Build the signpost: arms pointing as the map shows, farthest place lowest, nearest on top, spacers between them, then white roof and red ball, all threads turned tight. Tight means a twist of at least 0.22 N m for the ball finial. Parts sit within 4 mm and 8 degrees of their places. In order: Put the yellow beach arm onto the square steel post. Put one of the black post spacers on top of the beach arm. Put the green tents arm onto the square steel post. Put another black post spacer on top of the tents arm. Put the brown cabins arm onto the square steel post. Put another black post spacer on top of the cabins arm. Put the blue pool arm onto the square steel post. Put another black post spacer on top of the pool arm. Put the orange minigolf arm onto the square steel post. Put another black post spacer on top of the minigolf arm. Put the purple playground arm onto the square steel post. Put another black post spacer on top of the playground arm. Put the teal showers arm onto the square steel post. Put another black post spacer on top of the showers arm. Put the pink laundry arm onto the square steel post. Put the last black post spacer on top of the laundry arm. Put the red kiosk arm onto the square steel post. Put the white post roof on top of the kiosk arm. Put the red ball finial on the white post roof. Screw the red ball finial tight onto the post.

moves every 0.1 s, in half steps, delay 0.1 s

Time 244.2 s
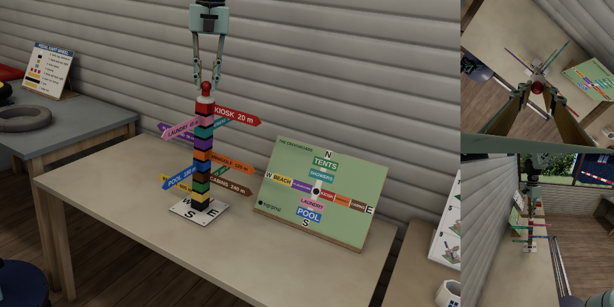C526 R489586550500600500599500486033e382452541

R500502502500580500500
R500502502502580500500
R502502502502578500500
R502502502500578500500
R502502502500576500500
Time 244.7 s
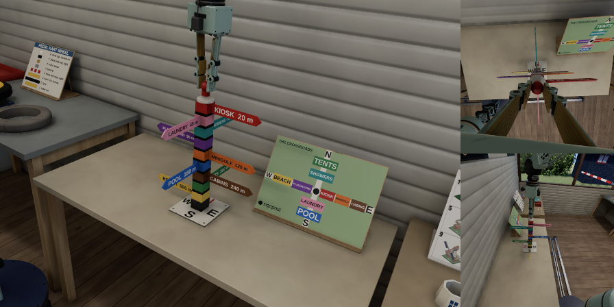C526 R489586550500600500563500422033e382452541

R502502502500564500500
R502502502500548498500
R502502502500526500500
hold
hold
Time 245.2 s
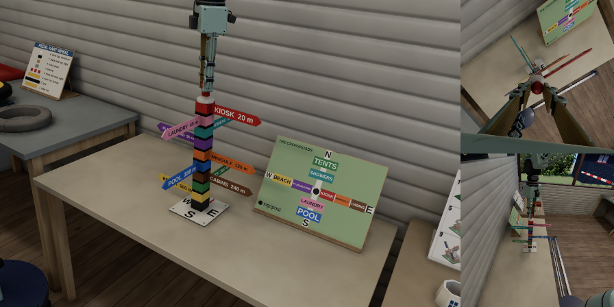C526 R489586550499600500530500405033e383452541

R502502500502500498512
hold
hold
hold
R498498500500494500500
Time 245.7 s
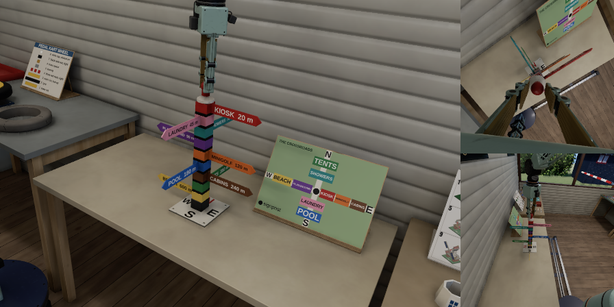C526 R489587550500600501530500405046e382452541

R500498500500474500500
R500500500500452500500
R500500500500434500500
R500500500500424500500
R500500500500420500500
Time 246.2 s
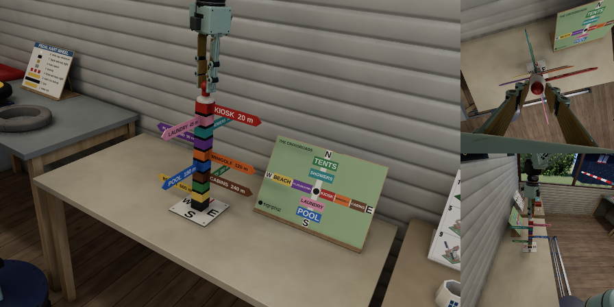C526 R489586550500600500570500429046e382452541

R500502500500422500500
R500500500500422500500
R500500500500420500500
R500500500500420500500
R500500500500420500500
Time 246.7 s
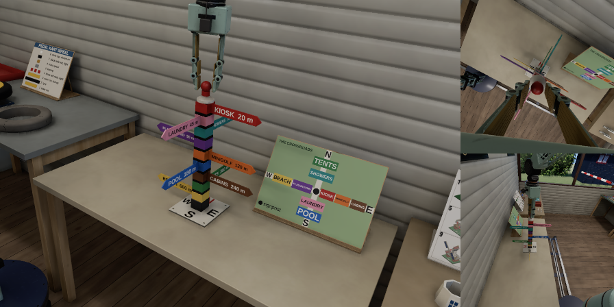C526 R489586550500600500600500497046e383452541

R500500500500422500500
R500500500500422500500
R500500500500420500500
R500500500500420500500
R500500500500422500500
